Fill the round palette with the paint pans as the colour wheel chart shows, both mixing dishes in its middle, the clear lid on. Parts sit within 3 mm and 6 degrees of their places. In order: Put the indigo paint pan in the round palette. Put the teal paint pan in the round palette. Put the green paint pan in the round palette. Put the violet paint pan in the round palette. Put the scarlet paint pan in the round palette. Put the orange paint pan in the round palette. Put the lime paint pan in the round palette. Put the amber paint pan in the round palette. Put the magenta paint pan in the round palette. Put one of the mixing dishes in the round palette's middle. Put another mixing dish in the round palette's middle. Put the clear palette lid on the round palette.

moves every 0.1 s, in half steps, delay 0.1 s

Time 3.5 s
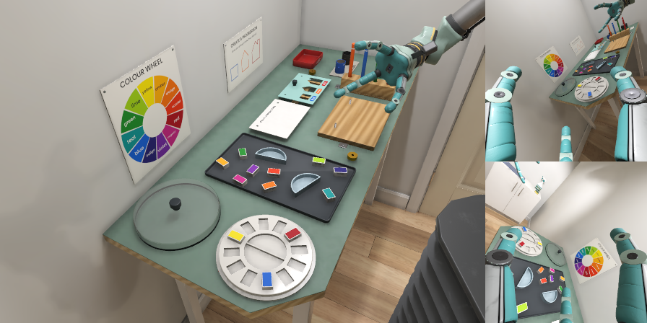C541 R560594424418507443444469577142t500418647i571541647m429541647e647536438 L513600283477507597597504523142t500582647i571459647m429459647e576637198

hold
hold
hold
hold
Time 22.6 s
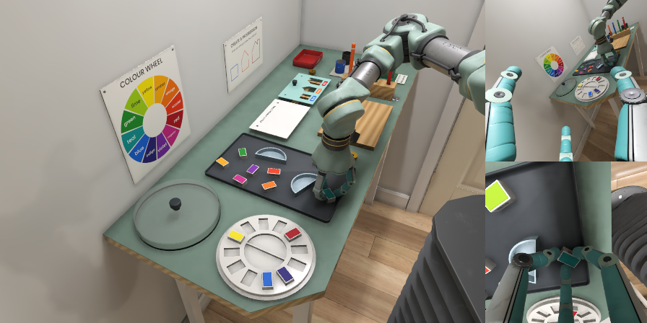C541 R544656404500600500529500404024t500481647i517510647m482510647e592583454 L513600283477507597597504523142t500582647i571459647m429459647e576637198

Rt500508496i489495494m511494494
R502498500i490495495m510495495
Ri491496496
hold
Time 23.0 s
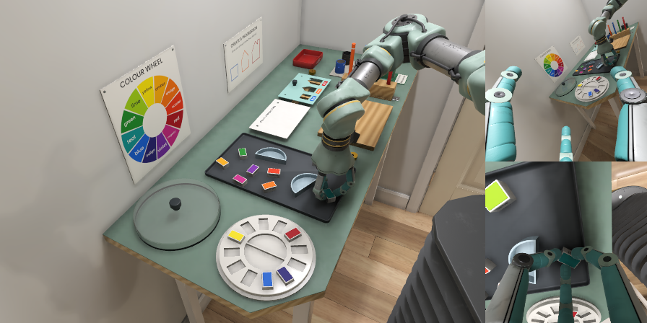C541 R544656404500600500529500404020t500483645i516509646m484509646e592583454 L513600283477507597597504523142t500582647i571459647m429459647e576637198

R502494500
R502480500
R500462498
R494446489500504500500
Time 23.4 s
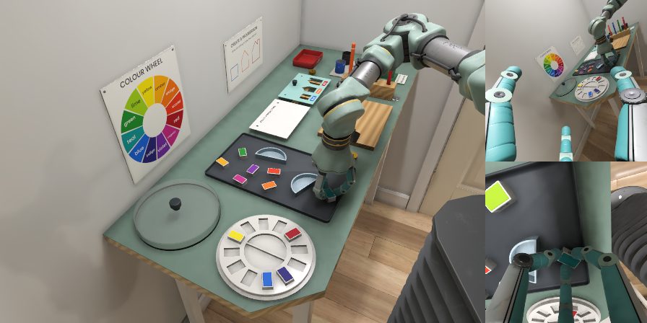C541 R544655404500600500529500404020t500483645i516509646m484509646e592583454 L513600283477507597597504523142t500582647i571459647m429459647e576637198

R484442476502510500500
R466448457502516500500
R449458440502524502500
R432472424502532502500e383530459
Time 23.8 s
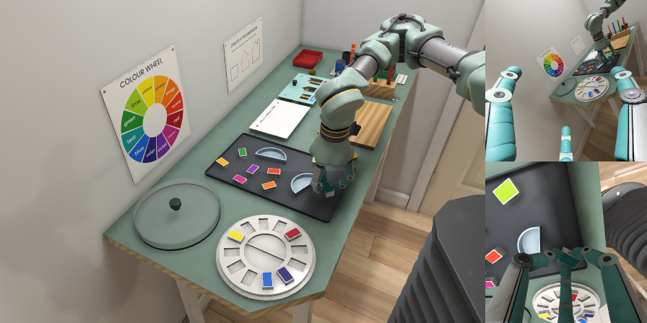C541 R541648400500600500524500403020t500483645i516509646m484509646e589582453 L513600283477507597597504523142t500582647i571459647m429459647e576637198

R422484410504538501500
R416492403505540503500
R413496397505542503500
R413496395503542504500
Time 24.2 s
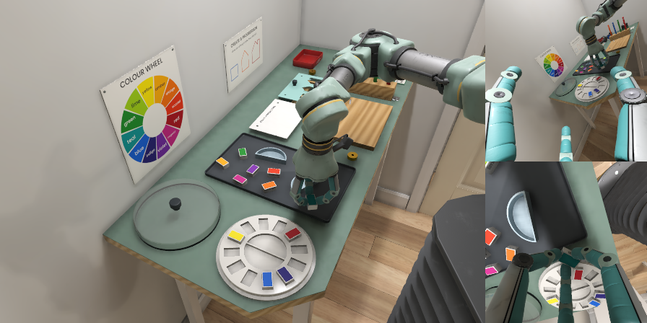C541 R529645387499600502505502400020t500483645i516509646m484509646e570588446 L513600283477507597597504523142t500582647i571459647m429459647e576637198

R413496395503544504500
R413496395503544506500
R412496397503544506500
R412498397503542506500
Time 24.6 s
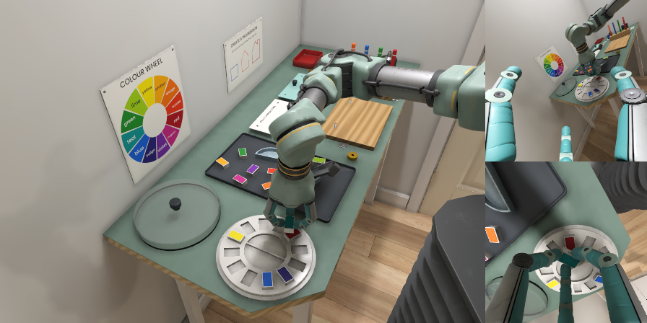C541 R515645371498600504481504402020t500483645i516509646m484509646e551592433 L513600283477507597597504523142t500582647i571459647m429459647e576637198

R414498399503542506500
R421500406503538506500
R431502416503534506500
R447506436503526504500
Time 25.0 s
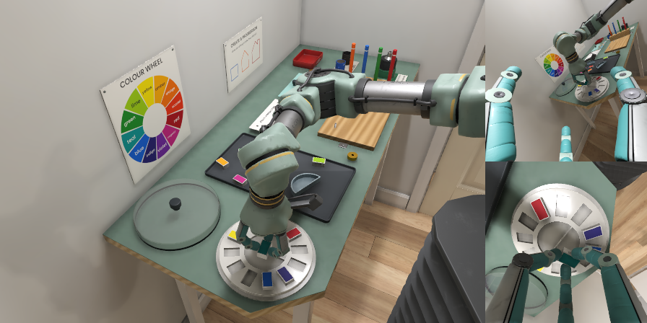C541 R502645356497600507461505408020t500483645i516509646m484509646e537595416 L513600283477507597597504523142t500582647i571459647m429459647e576637198

R462508454501520504500i491497496m511496496
R477514473
R490518488
R497516496
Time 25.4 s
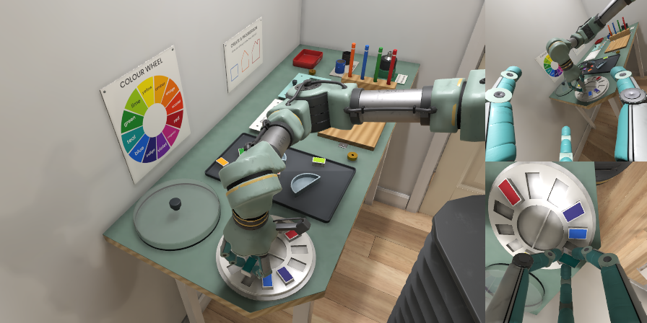C541 R496647349497600508451505413020t500483645i516509646m484509646e531596406 L513600282477507597597504523142t500582647i571459647m429459647e576637198

R500512500
hold
hold
hold
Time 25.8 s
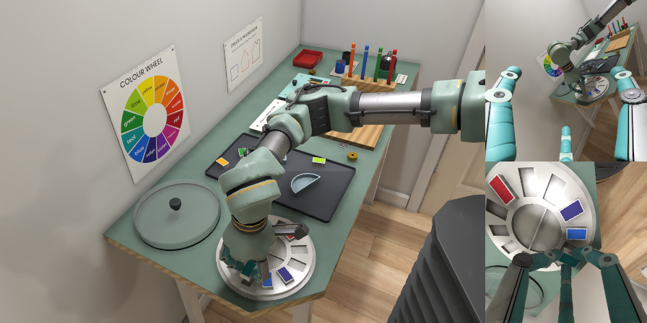C541 R495649349496600508451505413020t500484645i516509646m484509646e531598406 L513600282477507597597504523142t500582647i571459647m429459647e576637198

hold
hold
hold
hold
R503498504
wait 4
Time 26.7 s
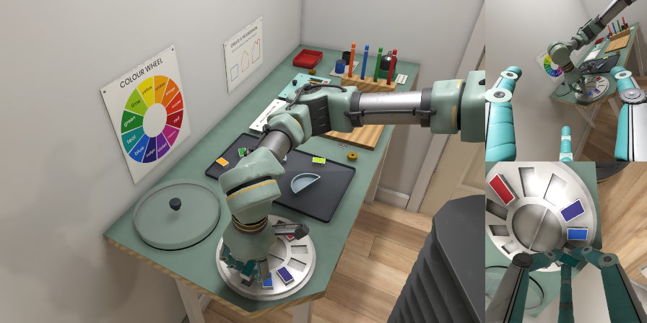C541 R496650349496600508451505413020t500484645i516509646m484509646e531598406 L513600282477507597597504523142t500582647i571459647m429459647e576637198

R502506500505500505500
R504516497512502510500e492494489
R505520495516500513500e487488482
R505518495518500513500e484484480
R504512497i490497496m511495494e487486482
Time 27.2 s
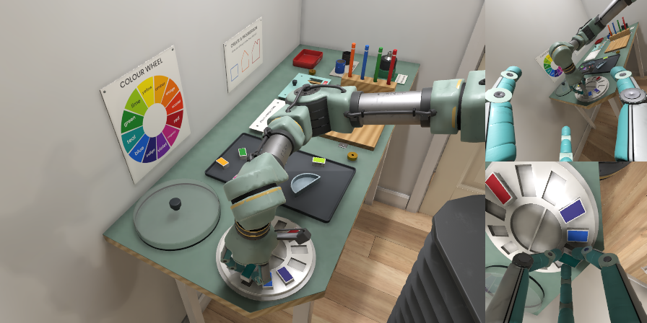C541 R496652349493599512450507414020t500484645i516509646m484509646e530597405 L513600283477507597597504523142t500582647i571459647m429459647e576637198

R504508497e492494487
R503504495e497502492
R505502495500500500500
R502502498489500494500
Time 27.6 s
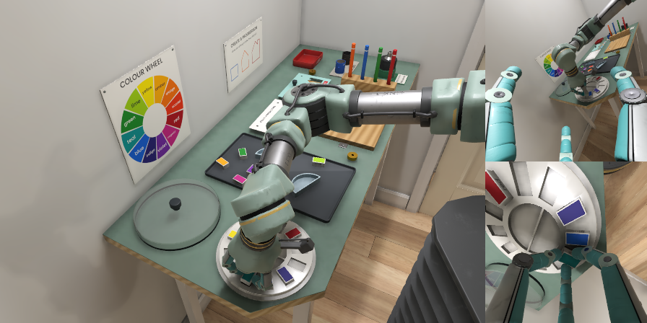C541 R496654348489598517450510414020t500484645i516510646m484509646e529596403 L513600282477507597597504523142t500582647i571459647m429459647e576637198

R499504504476500488500
R498506511469500485500
R498506513469500487500
R500506510478500492500
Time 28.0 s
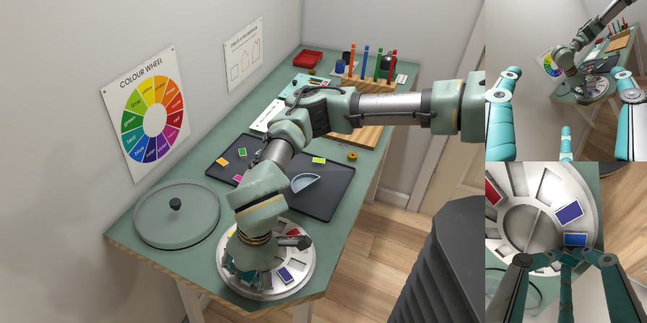C541 R496654348494599509450505413020t500484645i516510646m484509646e531599406 L513600282477507597597504523142t500582647i571459647m429459647e576637198

R499502506
hold
hold
hold
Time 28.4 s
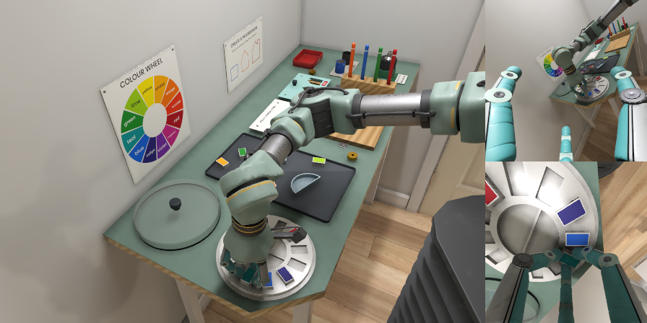C541 R495655349497600500451498413020t500484645i516510646m484509646e534601409 L513600282477507597597504523142t500582647i571459647m429459647e576637198

Rt500504499i492497497m509497496
R502496500t500501500i497499499m503499499
R502494500t500499500i501500500m499500500
R502490500t500498500i502501500m498501500
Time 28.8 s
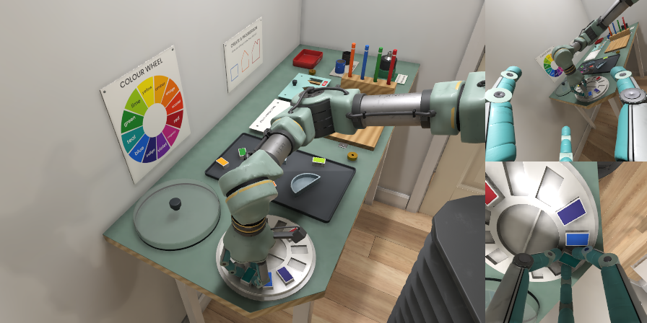C541 R495655349497600500451498413022t500483646i517510646m483510646e534601409 L513600282477507597597504523142t500582647i571459647m429459647e576637198

R502478500t500497500i502502500m498501500
R503464504t500500499i499500500m501500500
R503454516500498498500t500496500i503502500m497502500
R501450532500494498500t500494500m496502500
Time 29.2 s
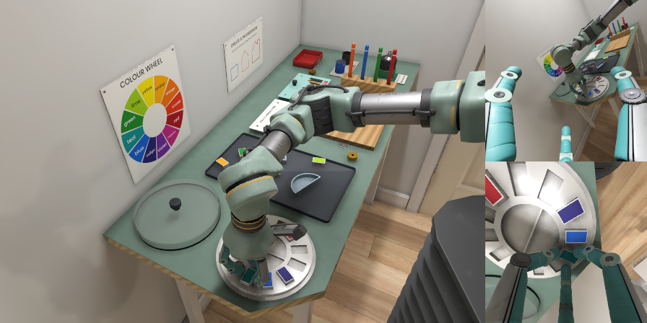C541 R495652349497600500451498413025t500481645i519511646m482510646e533600409 L513600282477507597597504523142t500582647i571459647m429459647e576637198

R500456557500490498500t500494501i504502500m496503500
R498464582500484500500t500496501m497502500
R498478608500480500500m498501501
R497488626500476500500
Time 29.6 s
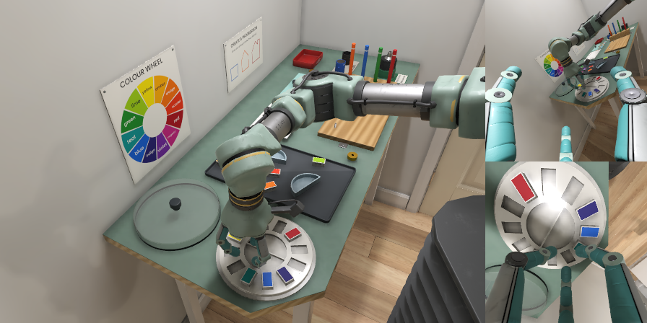C541 R495646357498600499456499410035t500475646i522513646m478513646e535595414 L513600282477507597597504523142t500582647i571459647m429459647e576637198

R497494636500474500500t500499500
R498496640500474500500
R498496642500474500500
R496496643502474500500
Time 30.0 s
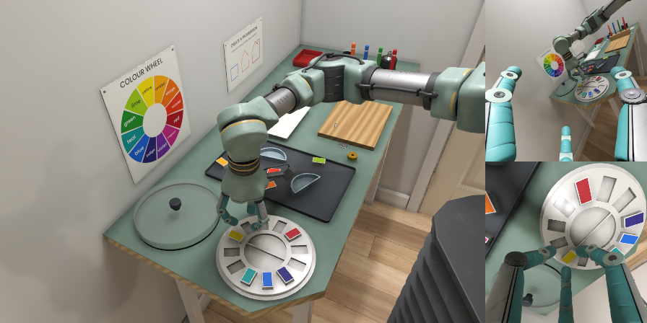C541 R494645378498600499468498405037t500474646i523513646m477513647e544591426 L513600283477507597597504523142t500582647i571459647m429459647e576637198

R496498645502472498500
R496498643502472498500
R496498643502472500500
R496496643500472500500
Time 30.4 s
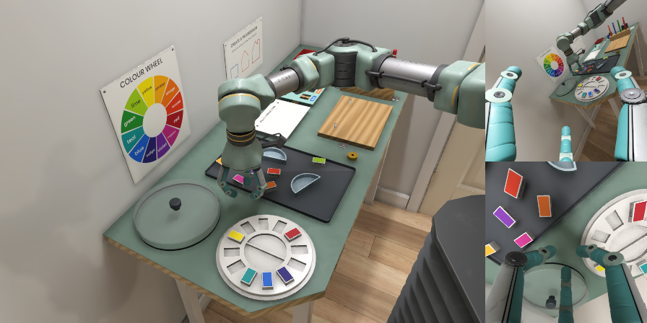C541 R493645400500600499482499402037t500474646i523513646m477513647e553587435 L513600283477507597597504523142t500582647i571459647m429459647e576637198

R496496643500472500500
R498496642500472500500
R498496642502474500500
R498498640502474500500
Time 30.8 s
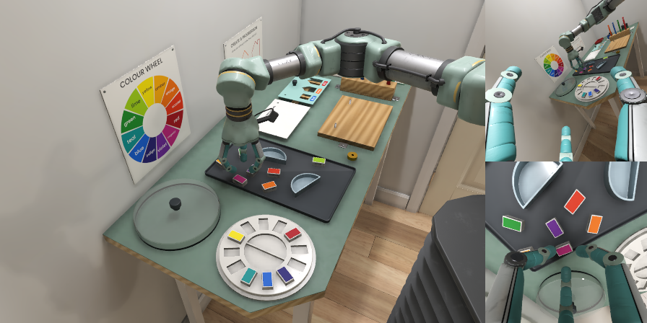C541 R492645422500600499497499400037t500474646i523513646m477513647e560584441 L513600283477507597597504523142t500582647i571459647m429459647e576637198

R498496630502476500500
R499498614502478500500
R499498587502482500500
R501500563502486500500
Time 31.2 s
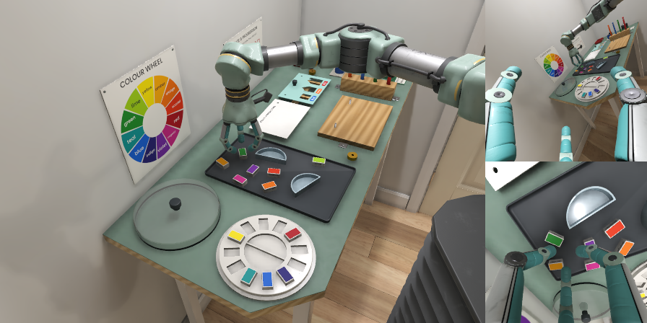C541 R491645441501600499509499400037t500474646i523513646m477513647e562583442 L513600283477507597597504523142t500582647i571459647m429459647e576637198

R500502536
R501504518
hold
hold
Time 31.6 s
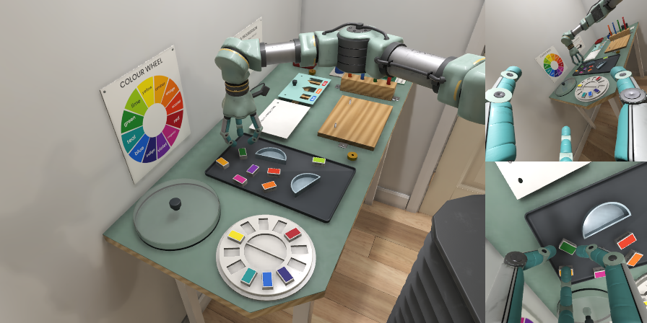C541 R491646448501600500514499401037t500474646i523513646m477513647e561582442 L513600283477507597597504523142t500582647i571459647m429459647e576637198

hold
R502498498
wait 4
R503496495
hold
hold
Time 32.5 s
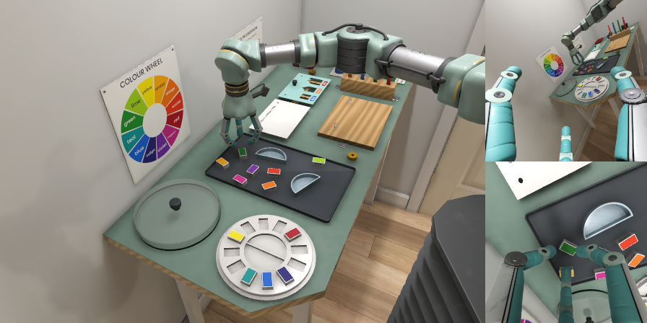C541 R491647448501600500514500401037t500474646i523513646m477513647e561583441 L513600283477507597597504523142t500582647i571459647m429459647e576637198

hold
R502496498
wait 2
R502512498500500502500
R502530498500502502500
R502546498
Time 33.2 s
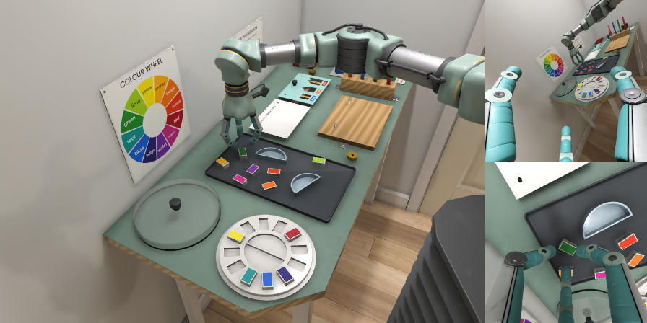C541 R491647448501600500514500401037t500474646i523513646m477513647e561583441 L513600283477507597597504523142t500582647i571459647m429459647e576637198

R502550498t500504500i497498500m504498499
R502540498500500502500t500510500i492495500m505497499
R504528497t500507500i496498500m505497500
Rt500505500i496498500m504498500
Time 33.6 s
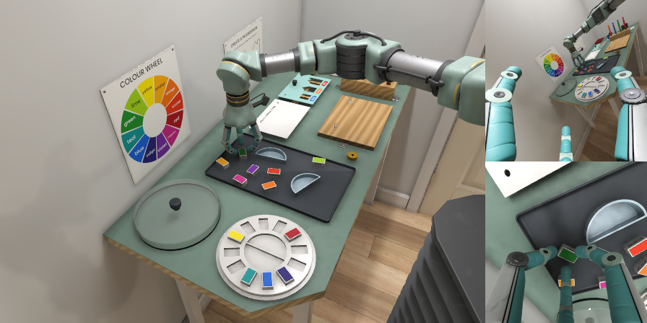C541 R491654447500600500513500401030t500478646i520511646m480512646e561586441 L513600283477507597597504523142t500582647i571459647m429459647e576637198

Rt500502500i497498500m504498500
Rt500501500i498499500m501499500
Rt500503498i495497497m505497497
Rt500507497i491495495m509495495
Rt500508496i489495494m511495494
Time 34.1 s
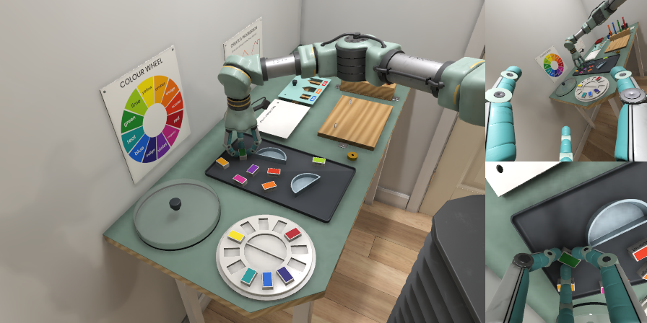C541 R491656447500600500513500401021t500483646i516509646m483509646e561587441 L513600283477507597597504523142t500582647i571459647m429459647e576637198

Rt500507497i490495495m510495495
hold
R502492498
R502478498m509496496
R501460496500502500500
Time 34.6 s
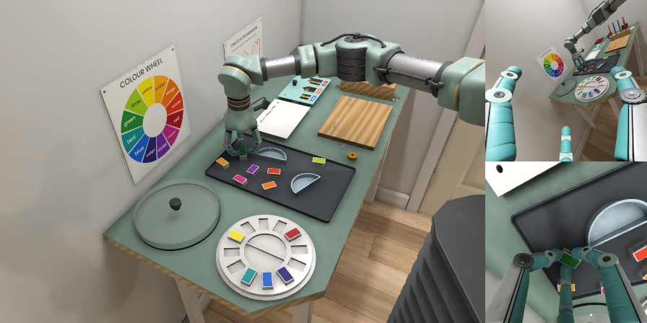C541 R491656447500600500513500401020t500484645i516508646m484509645e561587441 L513600283477507597597504523142t500582647i571459647m429459647e576637198

R502446486500506500500
R503442467500512500500
R502446439502522500500
R501458413502530500500
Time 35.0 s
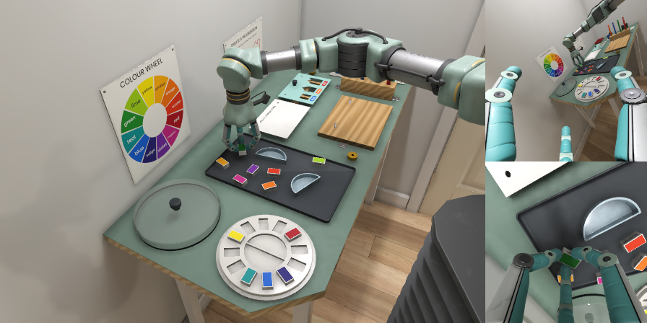C541 R491650446500600500511500401020t500484645i516508646m483509645e562584442 L513600283477507597597504523142t500582647i571459647m429459647e576637198

R499470385502540500500
R498484367504546499500
R498492354504552501500
R499496350504554501500
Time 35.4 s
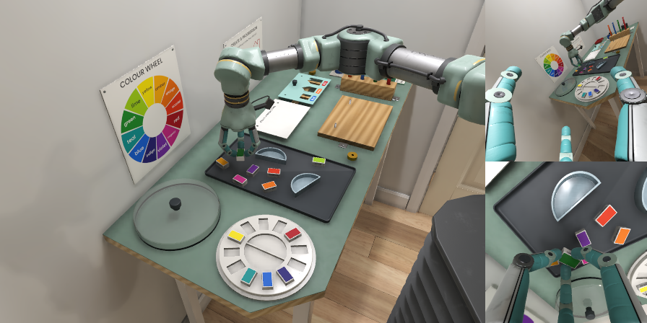C541 R491645431500600501492501400020t500484645i516508646m483509645e560583441 L513600283477507597597504523142t500582647i571459647m429459647e576637198

R500496348504556501500
R500496348502556502500
R500496346502556502500
R500498348502556502500
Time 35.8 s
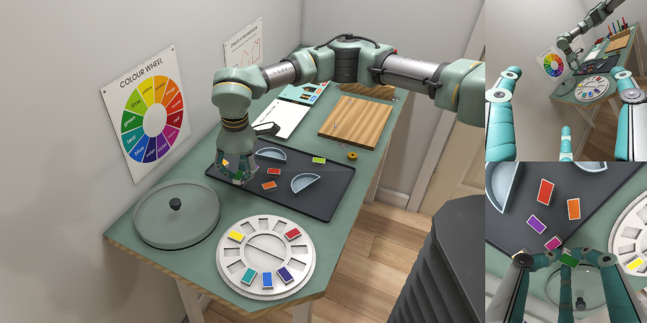C541 R490645408500600504465504407020t500484645i516508646m483509645e554586436 L513600283477507597597504523142t500582647i571459647m429459647e576637198

R500498348504556501500
R498496348505554503500
R498496348505554503500
R499496350503554504500
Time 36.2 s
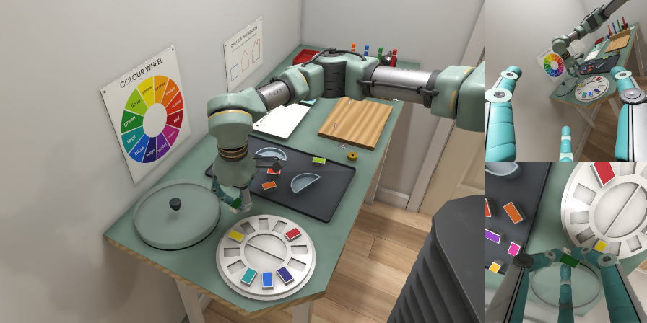C541 R490645385501600506439505421020t500484645i516508646m483509645e544590426 L513600283477507597597504523142t500582647i571459647m429459647e576637198

R501500362503550504500i490496495m510496496
R502502378503544504500
R502506404502536502500
R500510431500526502500
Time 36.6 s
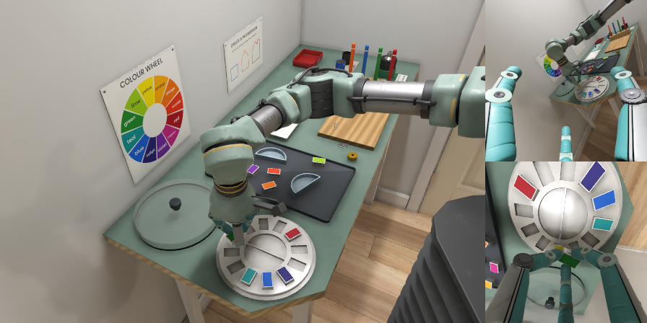C541 R489645364501600508420505440020t500484645i516509646m483509646e534593413 L513600282477507597597504523142t500582647i571459647m429459647e576637198

R501514459500516502500
R503518479
R501516494
R502512500
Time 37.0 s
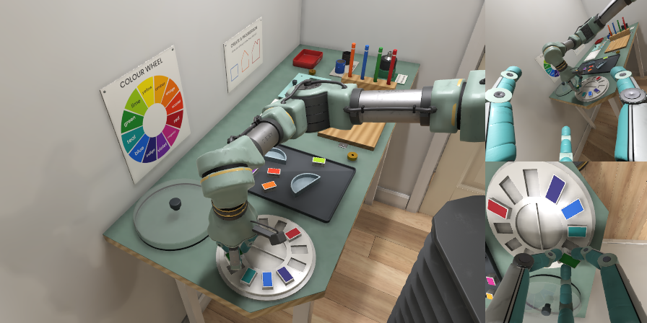C541 R489647355501600509414505449020t500484645i516509646m483509646e531596406 L513600282477507597597504523142t500582647i571459647m429459647e576637198

hold
hold
hold
hold
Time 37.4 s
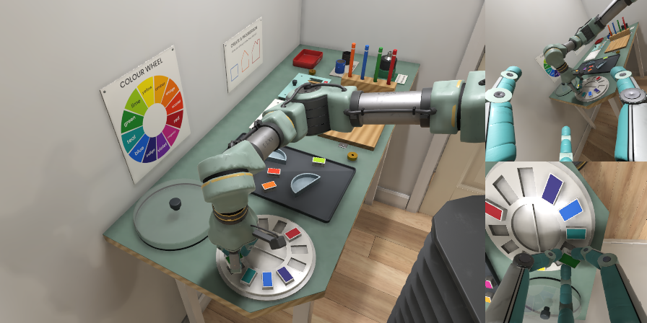C541 R489649354500600508414505450020t500484645i516509646m483509646e531597406 L513600282477507597597504523142t500582647i571459647m429459647e576637198

hold
hold
R503498504
hold
hold
R502498502
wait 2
R502508500508498501500
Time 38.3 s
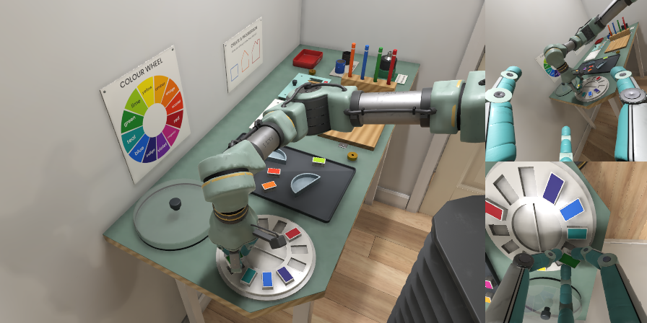C541 R489649355500600508414505450020t500484645i516509646m483509646e531598406 L513600282477507597597504523142t500582647i571459647m429459647e576637198

R504518497516498499500
R503522495520496499500
R503520493522498500500
R501514496
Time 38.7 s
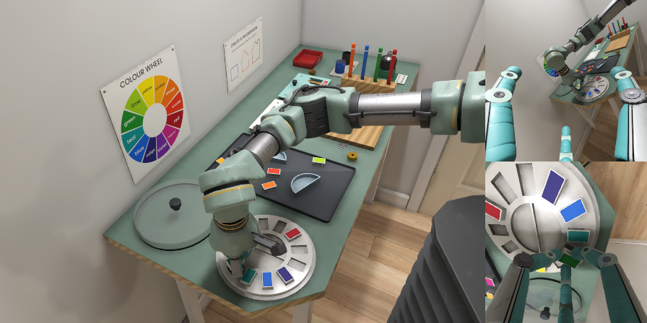C541 R489652355501599517415510449020t500484645i516509646m483509646e529597402 L513600282477507597597504523142t500582647i571459647m429459647e576637198

R501508496510500500500
R501504496
R501502494500500500500
R502504498486500500500
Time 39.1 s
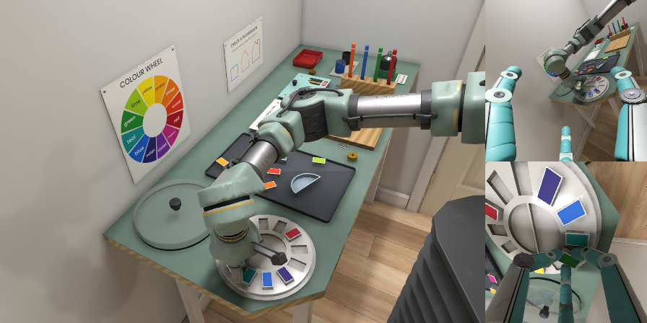C541 R489654354501598521414512449020t500484645i516509646m483509646e528597400 L513600282477507597597504523142t500582647i571459647m429459647e576637198

R501506506474500502500i490497496m511497496
R502506512466500504500
R502506514466500504500
R502504510474500502500
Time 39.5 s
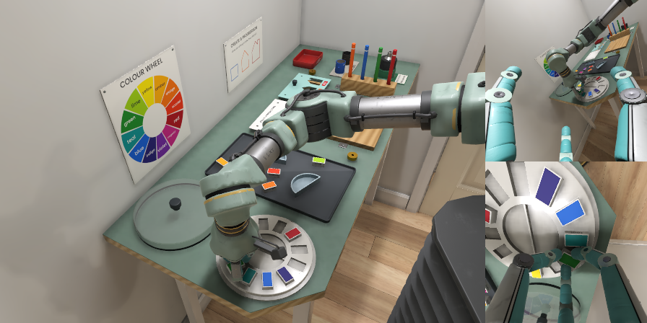C541 R489655354500600509414505449020t500484645i516509646m484509646e531600404 L513600283477507597597504523142t500582647i571459647m429459647e576637198

hold
hold
R502498502
hold
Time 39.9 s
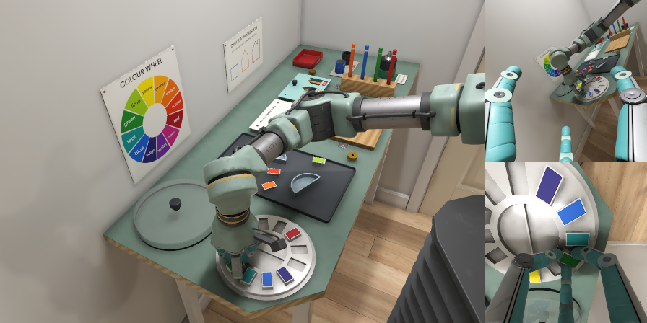C541 R489655355499600501414500448020t500484645i516509646m484510646e534604408 L513600282477507597597504523142t500582647i571459647m429459647e576637198

hold
Rt500503499i495498498m506498498
R502496500t500499500i500499500m500499500
R502494500t500498500i501501500m499501500
R502490500t500497500i502502500m498501500
R502478500t500497500i503502500m497502500
R503464504t500501500i500500499m500500499
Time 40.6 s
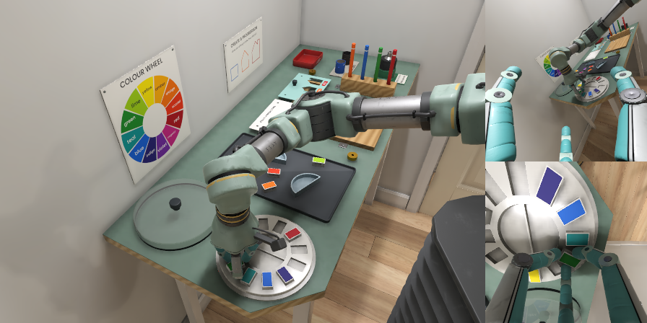C541 R489655355499600501414500448024t500482646i518510646m482510646e534603408 L513600282477507597597504523142t500582647i571459647m429459647e576637198

R504454513500498500500t500495500i503502500m497502500
R507450529500494500500t500494500i503502500m497502500
R509456555500490500500t500493501i504502501
R511464579500486500500
